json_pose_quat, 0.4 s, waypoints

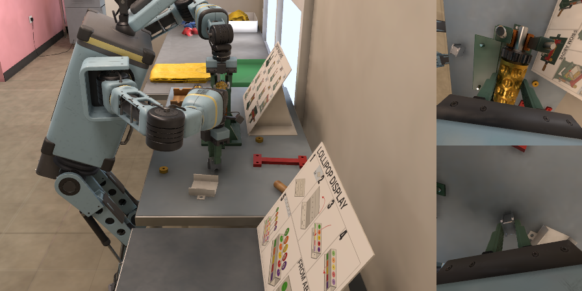R 362 -301 42, 0 0 -100, 35 -94 -1, 24. L 433 -30 180, 0 0 -100, 99 -17 0, 50. Base. Camera 141 -1623 762, 15 88 -45, 98 -17 0
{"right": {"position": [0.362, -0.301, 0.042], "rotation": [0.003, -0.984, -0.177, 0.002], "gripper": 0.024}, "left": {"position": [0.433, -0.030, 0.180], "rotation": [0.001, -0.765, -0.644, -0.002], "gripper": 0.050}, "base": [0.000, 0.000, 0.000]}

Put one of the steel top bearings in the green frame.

{"right": {"position": [0.361, -0.301, 0.041], "rotation": [0.001, -0.984, -0.178, 0.001], "gripper": 0.016}, "left": {"position": [0.432, -0.029, 0.177], "rotation": [-0.004, -0.765, -0.645, -0.002], "gripper": 0.061}}
